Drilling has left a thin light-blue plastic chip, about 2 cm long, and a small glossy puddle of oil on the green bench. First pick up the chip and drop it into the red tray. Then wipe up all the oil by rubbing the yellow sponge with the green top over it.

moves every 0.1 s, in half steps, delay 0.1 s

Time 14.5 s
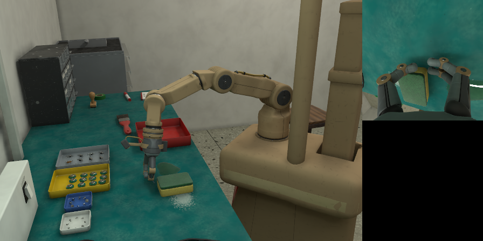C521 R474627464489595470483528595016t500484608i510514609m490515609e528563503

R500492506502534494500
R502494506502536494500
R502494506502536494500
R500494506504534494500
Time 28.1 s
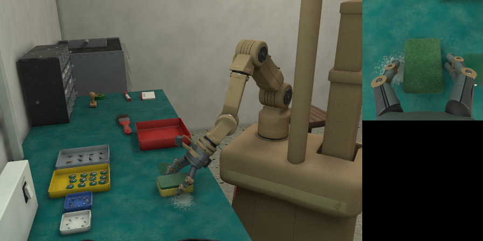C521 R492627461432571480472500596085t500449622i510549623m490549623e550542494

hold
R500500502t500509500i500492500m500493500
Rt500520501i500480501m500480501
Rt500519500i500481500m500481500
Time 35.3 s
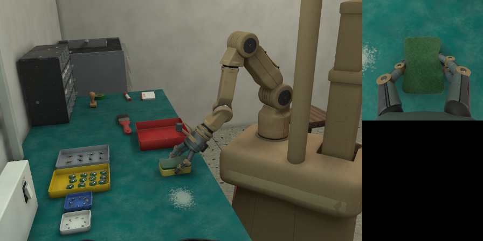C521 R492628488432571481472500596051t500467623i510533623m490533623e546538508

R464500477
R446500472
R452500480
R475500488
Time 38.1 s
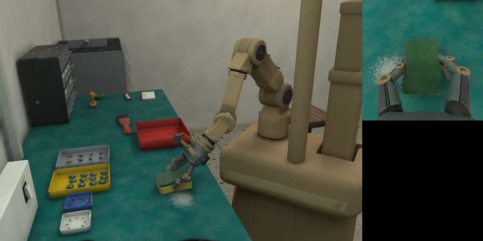C521 R491627465432571480472500596051t500467623i510532623m490533623e549541496

hold
R500498502t500482499i500518499m500518499
R502496504t500476498i500524499m500523499
R506494504t500476497i500523498m500524498
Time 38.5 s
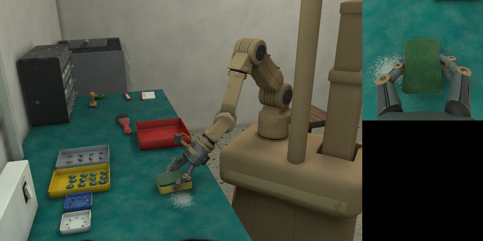C521 R491627465432571480472500596066t500459623i510539623m490540624e549541496

R508490505t500493499i500508499m500508499
R515482507t500502500i500498500m500498500
R523470508t500506501
R531452512
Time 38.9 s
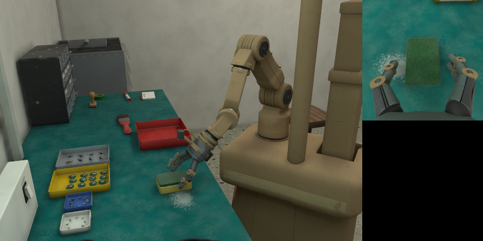C521 R493625465432571480472500596093t500446621i510553622m490554623e552539497

R533436514
R527430512m500499500
R521432508
R512448505
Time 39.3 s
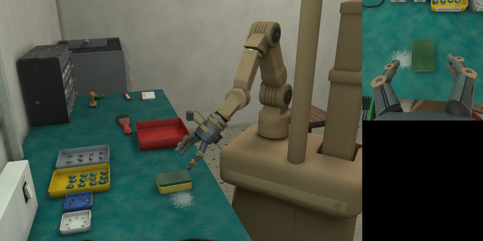C521 R500611467432571480472500596087t500449622i510550623m490551623e562531506

R504468504
R500484502
hold
hold
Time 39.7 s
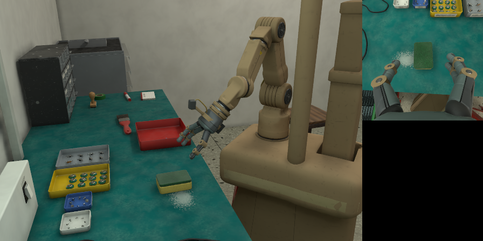C521 R502603468432571480472500596086t500450622i510550623m490550623e566528511

hold
hold
hold
hold
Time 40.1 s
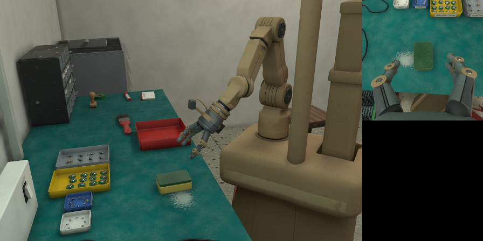C521 R502603468432571480472500596086t500450622i510550623m490550623e566528511

hold
hold
hold
hold
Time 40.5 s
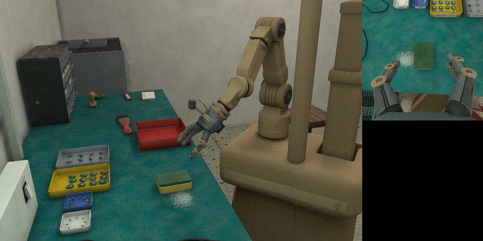C521 R502603468432571480472500596086t500450622i510550623m490550623e566528511

hold
hold
hold
hold
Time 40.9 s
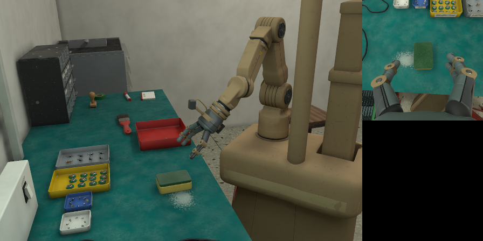C521 R502603468432571480472500596086t500450622i510550623m490550623e566528511

hold
hold
hold
hold
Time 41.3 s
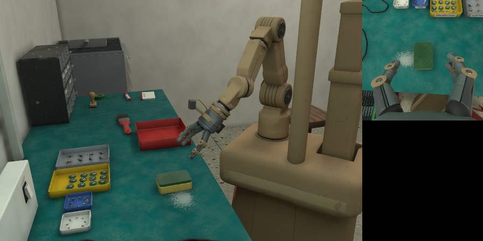C521 R502603468432571480472500596086t500450622i510550623m490550623e566528511

done
